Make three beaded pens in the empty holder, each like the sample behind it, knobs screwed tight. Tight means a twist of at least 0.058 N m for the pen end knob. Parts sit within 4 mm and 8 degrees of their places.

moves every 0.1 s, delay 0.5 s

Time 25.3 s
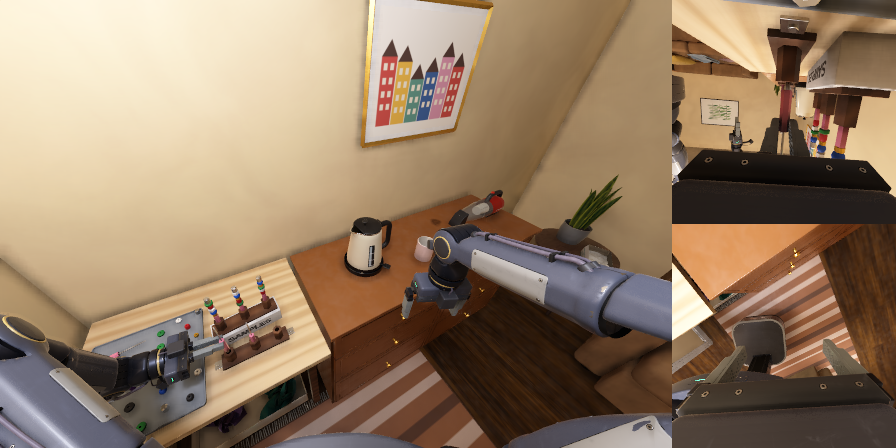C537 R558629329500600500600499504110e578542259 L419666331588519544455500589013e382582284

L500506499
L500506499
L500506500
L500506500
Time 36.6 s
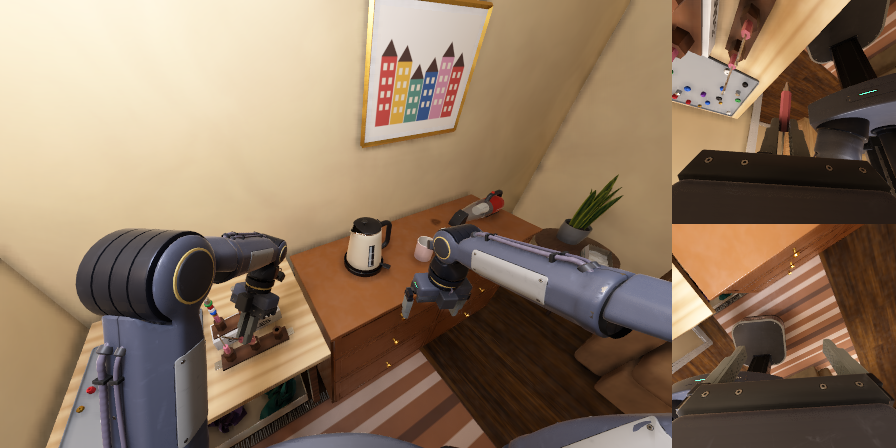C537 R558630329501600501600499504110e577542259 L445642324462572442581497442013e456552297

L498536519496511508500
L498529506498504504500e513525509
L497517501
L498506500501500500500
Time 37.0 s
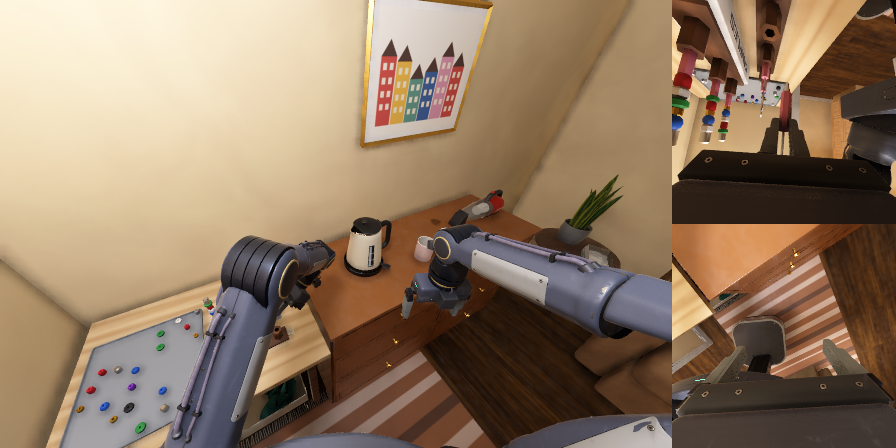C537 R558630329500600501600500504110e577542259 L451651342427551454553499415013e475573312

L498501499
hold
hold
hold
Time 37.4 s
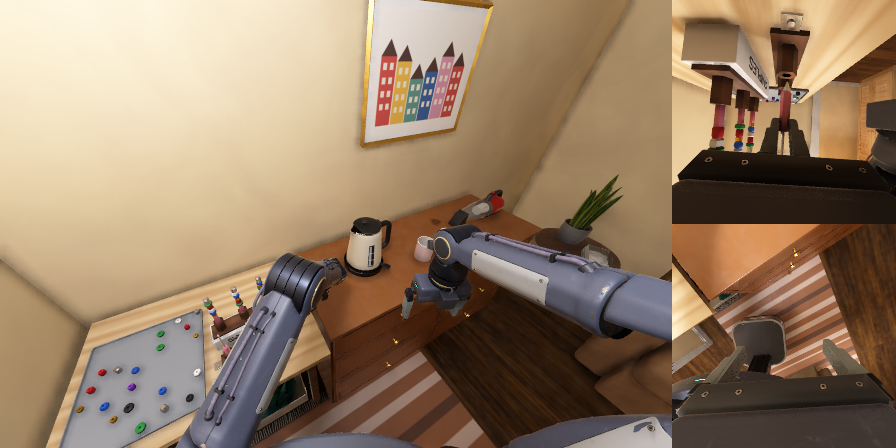C537 R558630329500600501600500504110e577542259 L451664347419542459544499410013e482586317

hold
hold
hold
L498501499
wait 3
L500502499
L500504499500500501500
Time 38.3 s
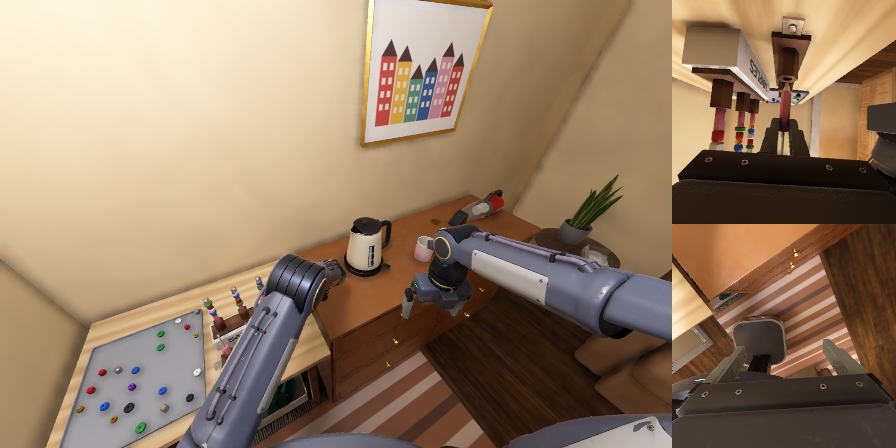C537 R558630329500600500600500504110e577542259 L451664347419543459545500411013e482586317

L499506499
L499506499
L499506499
L499506499
L499506499
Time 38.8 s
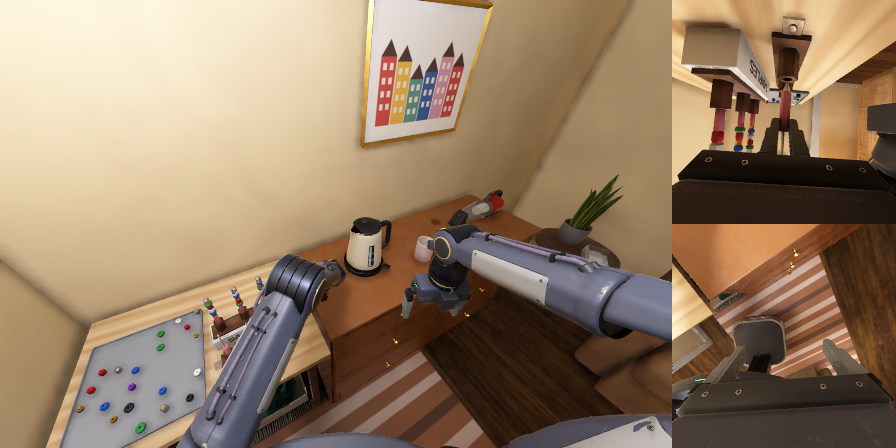C537 R558630329500600500600500504110e577542259 L451664347419542459545500411013e482586317

L499506499
L499506499
L500506499
L500506499
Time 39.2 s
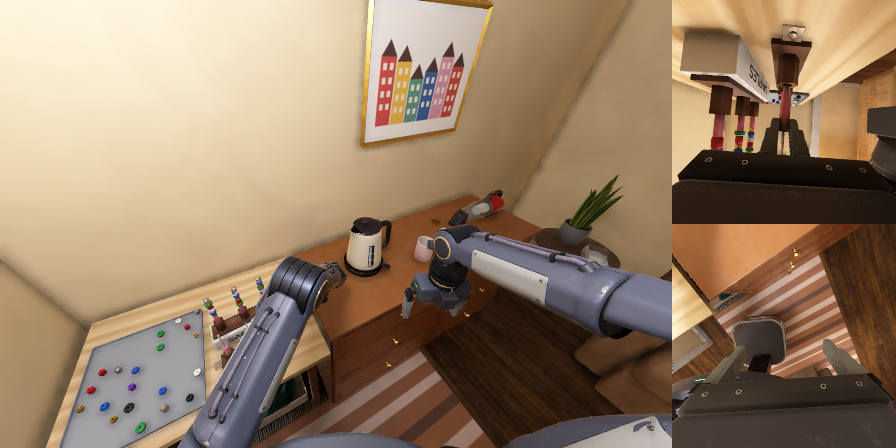C537 R558630329500600500600500504110e577542259 L451667347419542459545500411013e482588318

L499506499
L499506499
L499506499
L499506499
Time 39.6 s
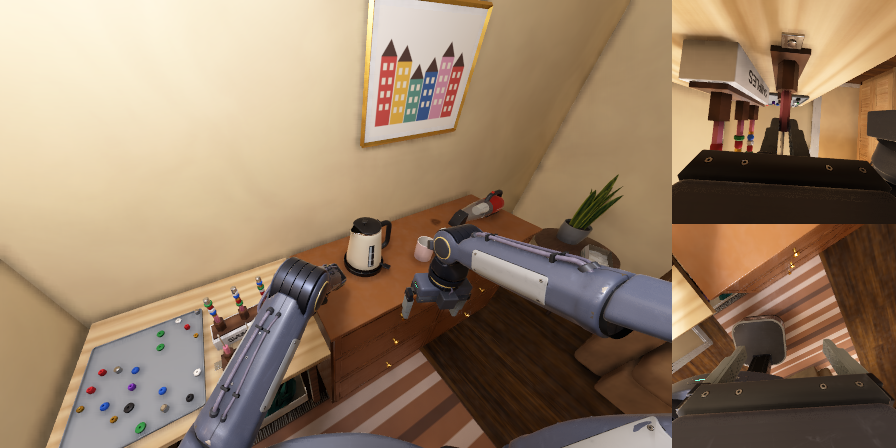C537 R558630329500600500600500504110e577542259 L451669347419542459545500411013e482590318

L499506499
L499506499
L499506499
L499506499
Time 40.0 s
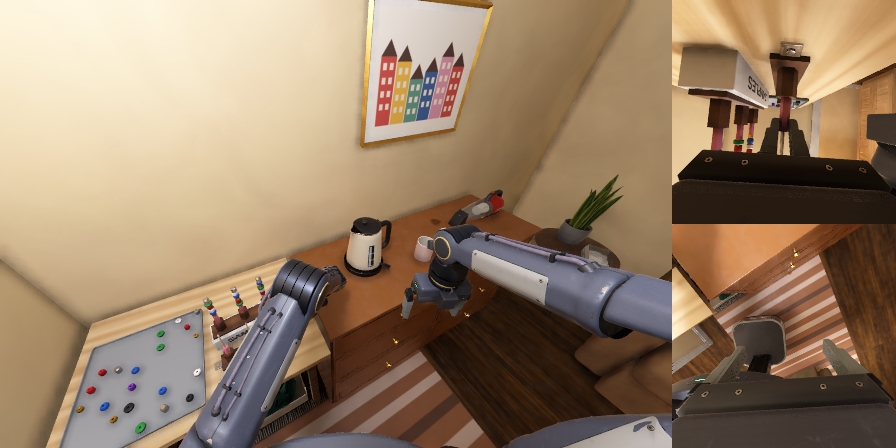C537 R558630329500600500600500504110e577542259 L451671347419542459545500411013e483591319

L499506499
L499505499
hold
hold
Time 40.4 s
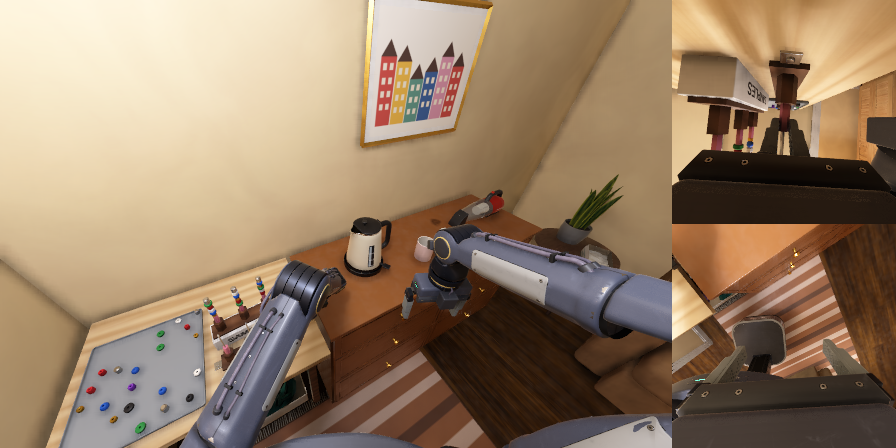C537 R558630329500600500600500504110e577542259 L451674347419542459545500411013e483593320

L499501499
hold
hold
hold
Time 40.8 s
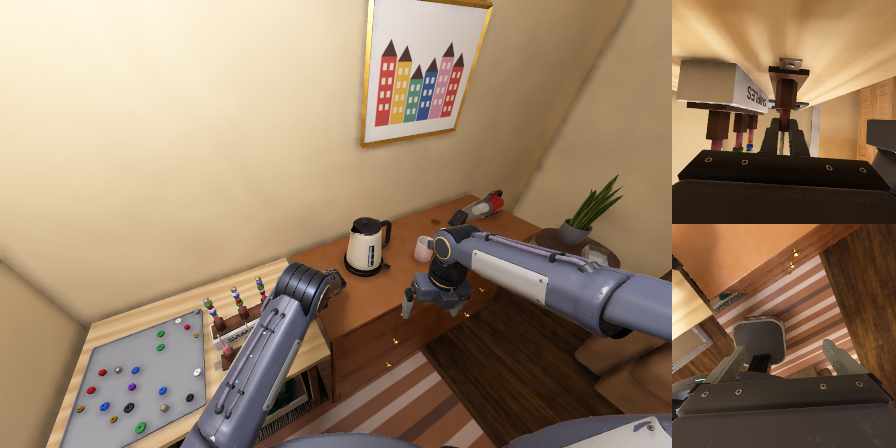C537 R558630329500600500600500504110e577542259 L451675347419542459545500411013e483594320

hold
hold
hold
hold
L499501499500500500513
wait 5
L503501501
L515501507
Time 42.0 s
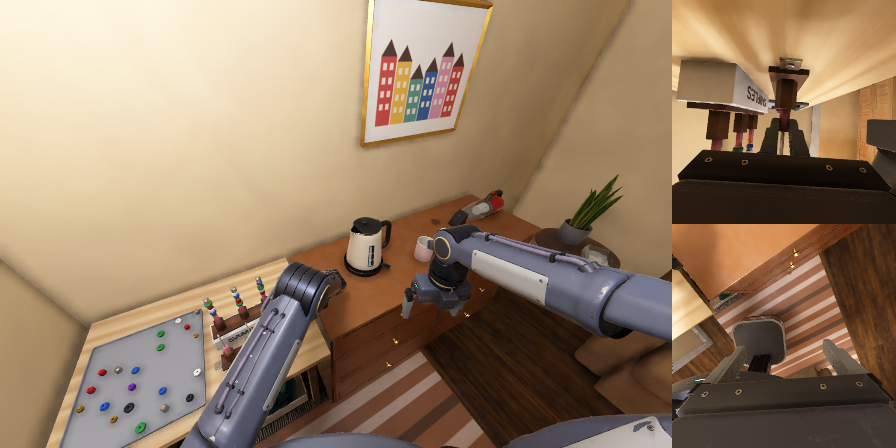C537 R558630329500600500600500504110e577542259 L451675347419542459545500411020e483594320

L527498510501500499500
L529486499502498496500
L524474483503496494500
L508471468504493493500
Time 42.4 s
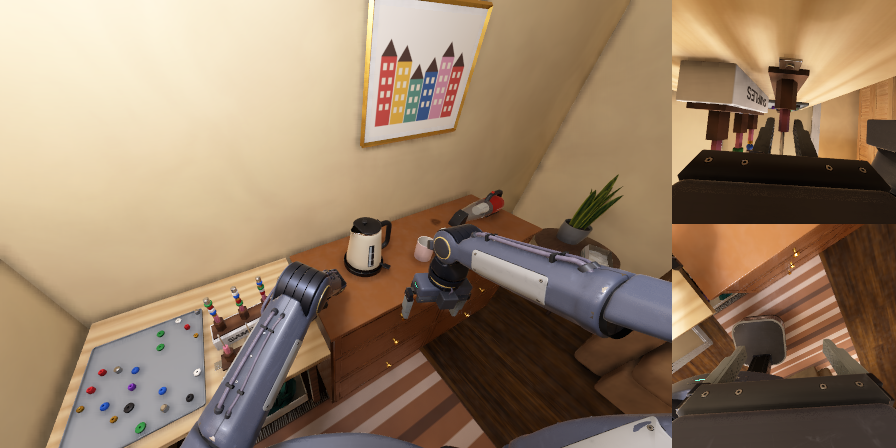C537 R558630329500600500600500504110e577542259 L451675348419542459545500411026e483595320

L494474458505491492500
L482479456505490492500
L475482457506488491500
L469485462507487491500
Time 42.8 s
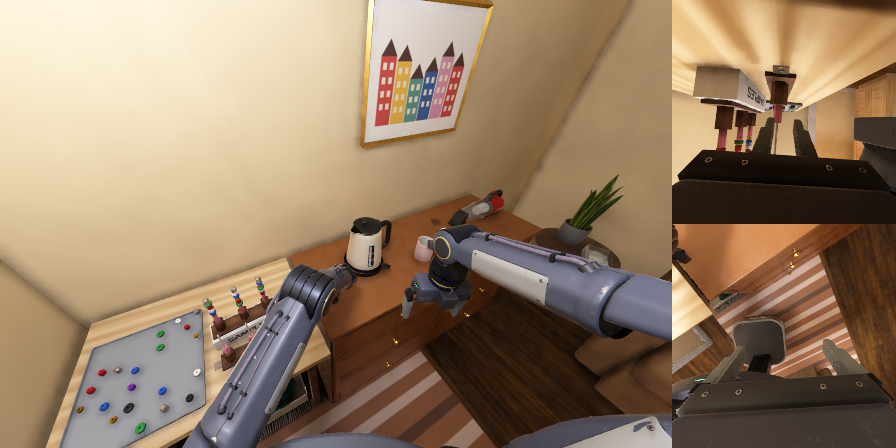C537 R558630329500600500600500504110e577542259 L462669347422547458547500412026e485591317

L464487466507487492500
L460490469508486492500
L458492472509485491500
L458494477509486492500
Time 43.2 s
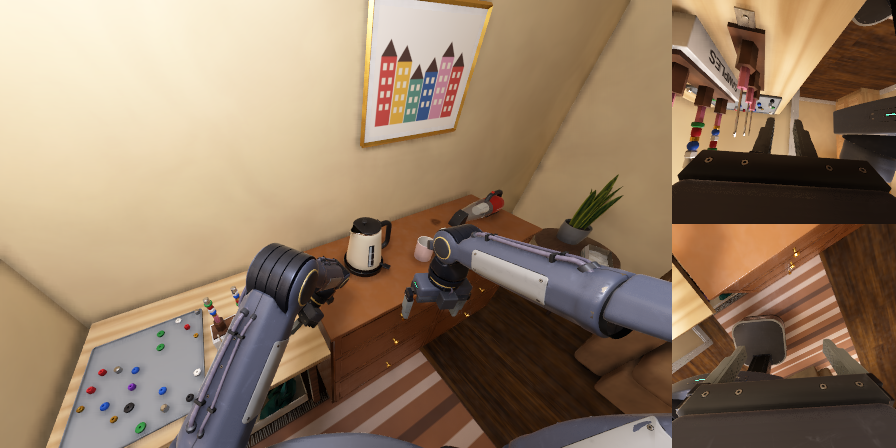C537 R558630329500600500600500504110e577542259 L456659329436560452560500420026e475567307

L457496481509486493500e461480470
L456497484510486493500
L457498487510487494500
L456500489510486495500
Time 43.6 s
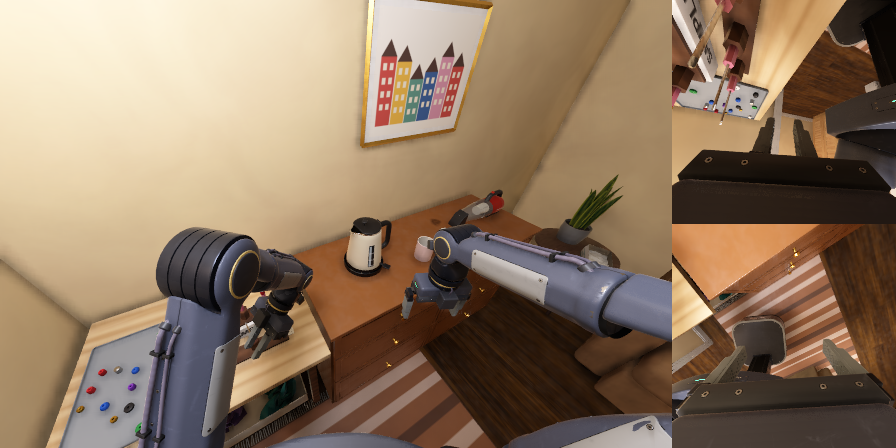C537 R558630329500600500600500504110e577542259 L440654316455573449575500434026e455552296

L455501492510486496500
L454502495511486496500
L455503497511486497500
L455504498511486498500
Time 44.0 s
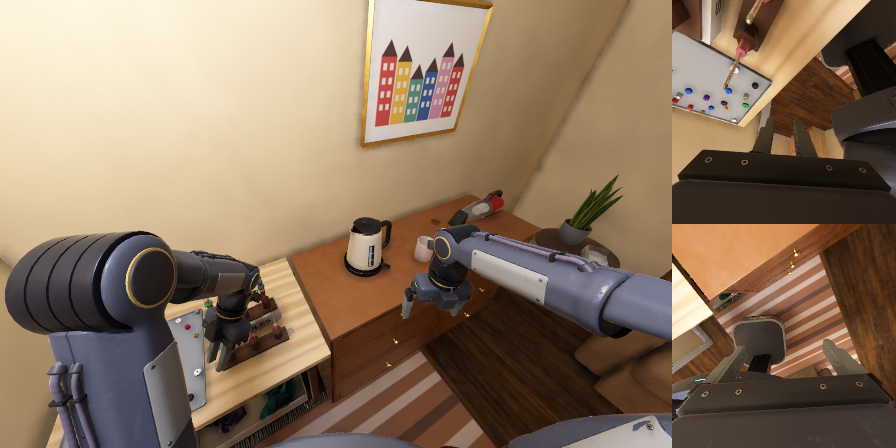C537 R558630329500600500600500504110e577542259 L421652309474584453587500451026e438545284

L454506500511486498500
L452507502511486498500
L451508504511486499500
L451509505511485500500
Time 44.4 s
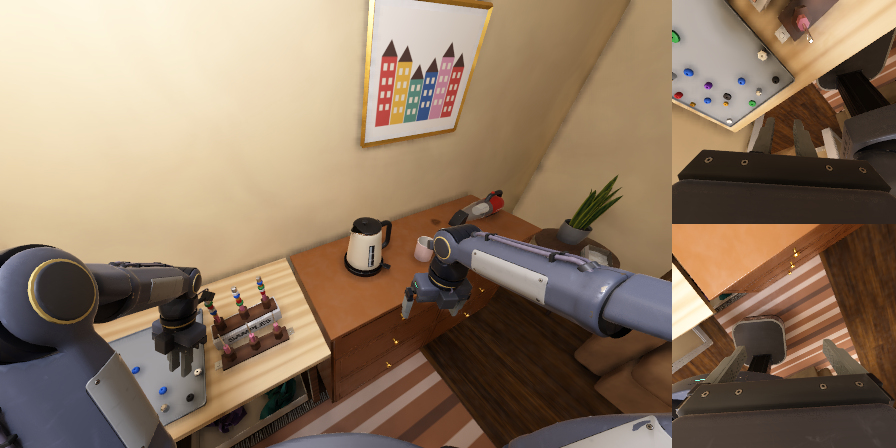C537 R558630330500600500600500504110e578542260 L401652307489592463596500472026e427544277

L449510506511485501500
L450512508510486501500
L451514510510487502500
L450516510509487502500
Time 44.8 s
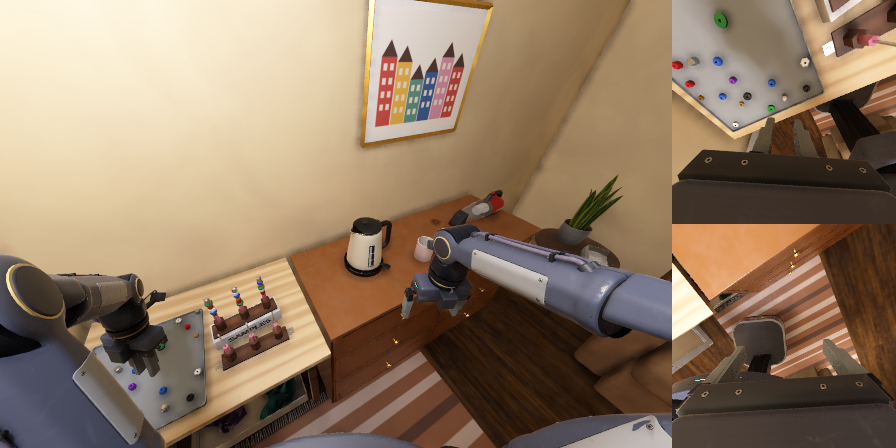C537 R558630330500600500600500504110e578542260 L380655308499597477600499493026e419547277

L452518511508487502500
L452521512505487502500
L455525512502488501500e475537521
L460530512501490500500e475542520
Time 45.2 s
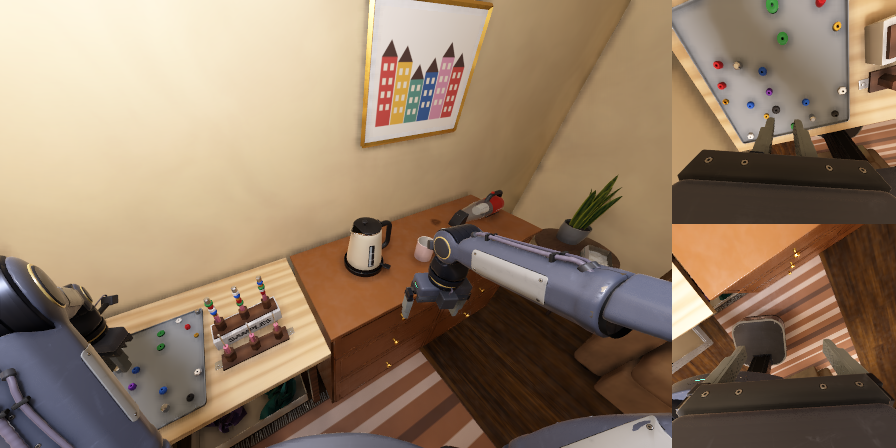C537 R558630329500600501600500504110e578542259 L358660312501600493599500515026e409555284

L466535510501491501500
L479533507500493501500
L491526504500495500500
L498515502
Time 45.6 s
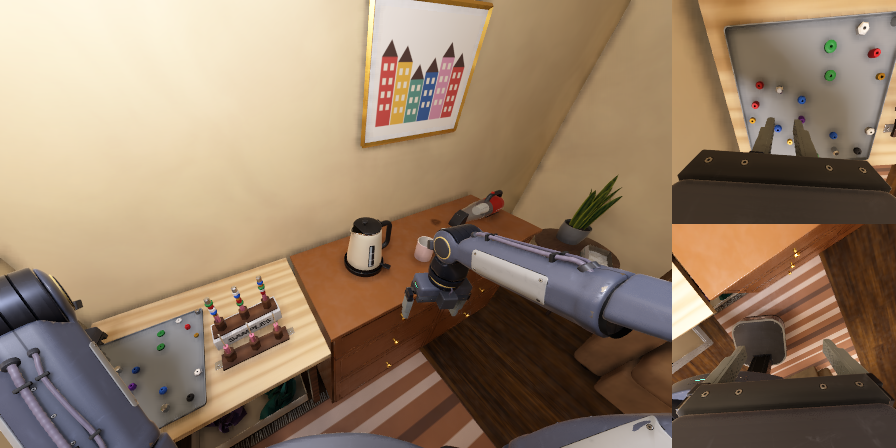C537 R558630329500600501600500504110e578542259 L337669317500600500594500534026e397569292

L501504500501499501500
hold
hold
hold
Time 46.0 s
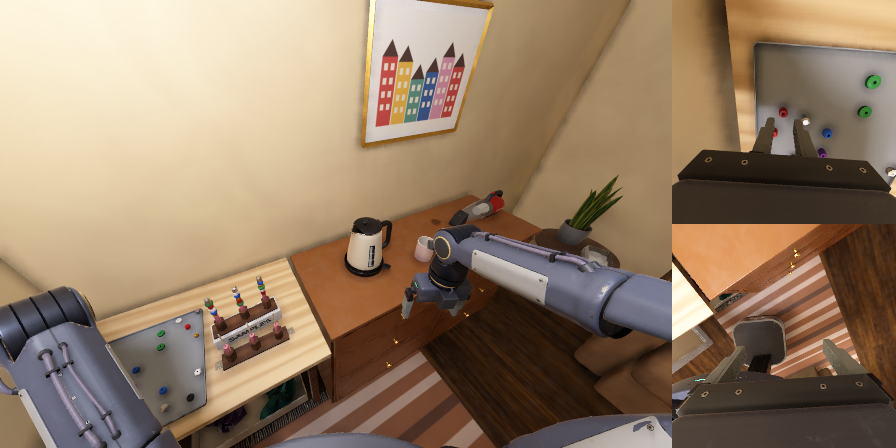C537 R558629329500600501600499504110e578542259 L326683321501600500590500544026e389585297

hold
hold
L502499500
hold
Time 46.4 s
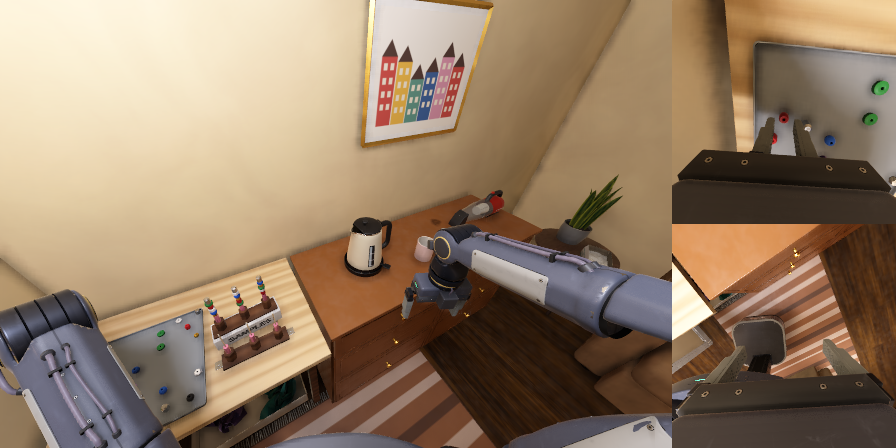C537 R558629329501600500600499504110e578542259 L326684321500600501589500545026e389585297

hold
L500502499
L500508499
L501515499499500500500
L501518499
L501517499
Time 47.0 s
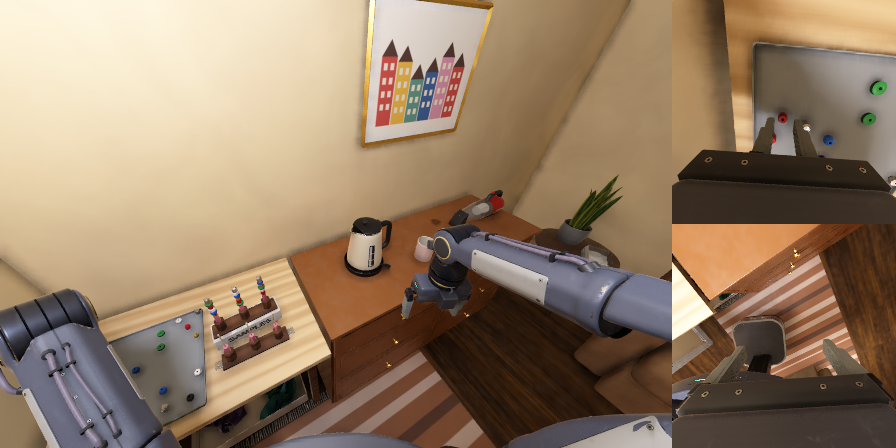C537 R558629329501600500600499504110e578542259 L326683321500600501589500545026e389585297

L500509499
hold
L501500500
L501500500500500500474
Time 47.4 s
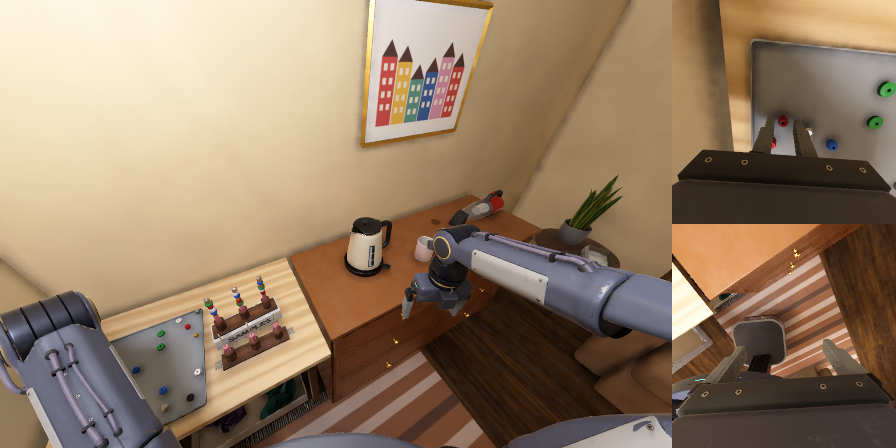C537 R558629329501600500600499504110e578542259 L326689321500600500589500545026e388589298

hold
hold
hold
L501500499
hold
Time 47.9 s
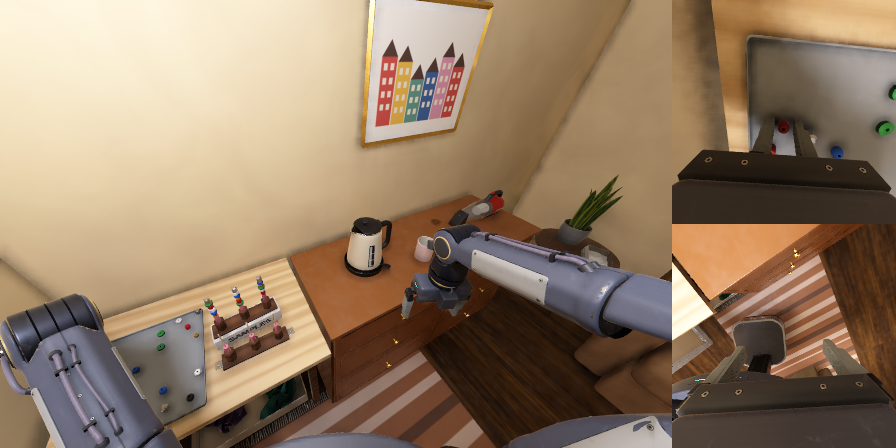C537 R558629329501600500600499504110e578542259 L326691321500600500589500545026e387590298

L501498499
L501484499
L502469499
L510459499
